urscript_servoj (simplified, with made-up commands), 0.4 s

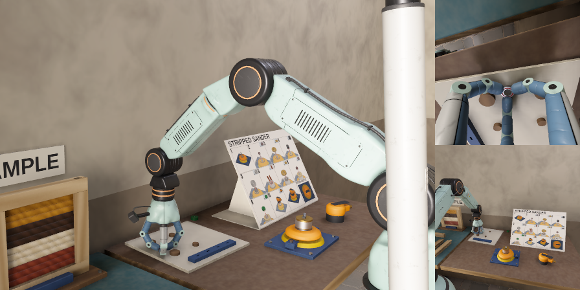R joints 0 47 80 0 45 44, 579 1 856, 1 0 -100, 72 -70 0, 16, tips 0 -16 132, 14 8 132, -14 8 131. Torso joints 288. Base. Camera -204 850 1365, 57 -80 -18, -81 -59 3
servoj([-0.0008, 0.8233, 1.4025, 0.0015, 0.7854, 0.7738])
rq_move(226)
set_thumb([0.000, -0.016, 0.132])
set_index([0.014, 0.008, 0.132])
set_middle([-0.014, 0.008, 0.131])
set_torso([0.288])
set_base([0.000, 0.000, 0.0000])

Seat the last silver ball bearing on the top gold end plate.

servoj([0.0116, 0.7068, 1.4301, 0.0036, 0.8749, 0.7608])
rq_move(253)
set_thumb([0.000, -0.006, 0.125])
set_index([-0.001, -0.001, 0.121])
set_middle([0.001, 0.000, 0.121])
set_base([0.000, 0.000, 0.0001])
